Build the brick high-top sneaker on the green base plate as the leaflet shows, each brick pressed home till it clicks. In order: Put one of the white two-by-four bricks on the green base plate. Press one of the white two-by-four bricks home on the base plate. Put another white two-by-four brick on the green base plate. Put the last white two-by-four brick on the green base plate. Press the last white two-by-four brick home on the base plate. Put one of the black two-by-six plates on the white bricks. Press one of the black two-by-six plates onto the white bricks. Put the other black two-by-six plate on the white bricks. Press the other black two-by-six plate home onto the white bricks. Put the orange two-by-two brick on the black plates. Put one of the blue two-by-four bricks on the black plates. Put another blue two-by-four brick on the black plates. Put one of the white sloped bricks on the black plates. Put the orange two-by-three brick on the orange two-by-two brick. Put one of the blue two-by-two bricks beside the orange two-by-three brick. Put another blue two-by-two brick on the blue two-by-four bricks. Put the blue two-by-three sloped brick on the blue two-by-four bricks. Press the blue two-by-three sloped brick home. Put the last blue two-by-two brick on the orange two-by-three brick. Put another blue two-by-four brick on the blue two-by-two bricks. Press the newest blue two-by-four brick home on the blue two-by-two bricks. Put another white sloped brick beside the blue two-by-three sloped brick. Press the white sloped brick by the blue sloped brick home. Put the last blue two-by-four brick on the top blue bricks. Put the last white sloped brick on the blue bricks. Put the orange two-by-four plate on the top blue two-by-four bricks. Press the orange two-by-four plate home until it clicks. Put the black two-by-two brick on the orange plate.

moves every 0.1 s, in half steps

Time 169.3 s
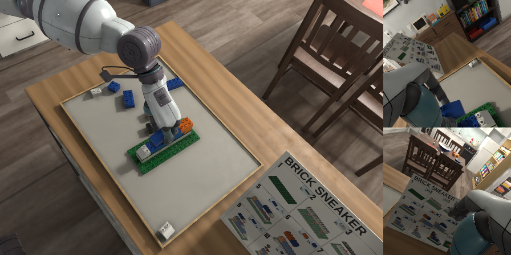C559 R554623246499600500582501557119t521486652i530630654m506630655e505648154 L499682349503600498437503577012t522464653i523419654m509445579e380624412

L458534508
L481518504
hold
L500500500
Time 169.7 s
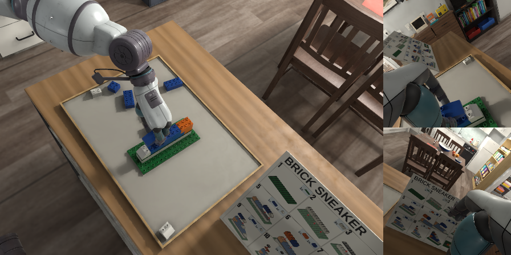C559 R554623246499600500582501557119t521486652i530630654m506630655e505648154 L495685350502600498437503578012t522464653i523419654m509445579e375626414

hold
hold
hold
L503518502
L508536503
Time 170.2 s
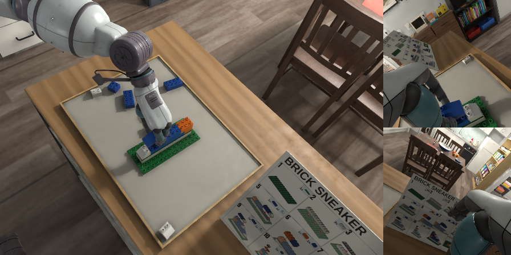C559 R553623246499600500582501557119t521486652i530630654m506630655e505648154 L495687350502600498437503578012t522464653i523419654m509445579e376627414

L505540503e507512500
L503528502
L500512500
hold
